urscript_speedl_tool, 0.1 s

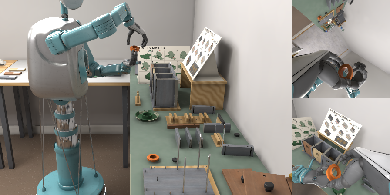R -55 368 1803, -17 95 28, 98 14 14, 66, tips 15 6 124, 24 87 125, 6 87 125. L -65 407 1815, 17 -95 -27, -10 -29 95, 47, tips 16 -16 124, 24 -78 125, 6 -77 125. Base. Camera 788, 1 36 93, 100 -2 0

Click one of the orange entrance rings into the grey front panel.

speedl(in_tool([-0.022, 0.003, -0.112, 0.00, 0.00, 0.00]), a=5) # right
rq_move(79) # right
set_thumb([0.000, 0.000, 0.000]) # right
set_index([0.000, 0.000, 0.000]) # right
set_middle([0.000, 0.000, 0.000]) # right
speedl(in_tool([0.000, 0.000, 0.000, 0.00, 0.00, 0.00]), a=5) # left
rq_move(170) # left
set_thumb([0.000, 0.000, 0.000]) # left
set_index([0.000, 0.000, 0.000]) # left
set_middle([0.000, 0.000, 0.000]) # left
set_base([0.000, 0.000, 0.00])
